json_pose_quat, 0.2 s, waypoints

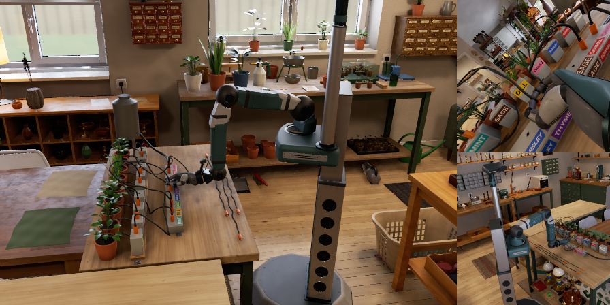R 602 277 65, 48 87 -12, 86 -49 -16, 0, tips 18 36 106, 20 53 108, 7 44 64. Base. Camera -10 1789 909, 20 -90 -39, -98 -22 1
{"arm": {"position": [0.602, 0.277, 0.065], "rotation": [0.384, -0.673, -0.326, -0.541], "gripper": 0.000, "thumb": [0.018, 0.036, 0.106], "index": [0.020, 0.053, 0.108], "middle": [0.007, 0.044, 0.064]}, "base": [0.000, 0.000, 0.000]}

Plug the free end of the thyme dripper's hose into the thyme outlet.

{"arm": {"position": [0.595, 0.264, 0.073], "rotation": [0.382, -0.674, -0.321, -0.545], "gripper": 0.003, "thumb": [0.018, 0.034, 0.106], "index": [0.019, 0.061, 0.108], "middle": [0.007, 0.044, 0.071]}}
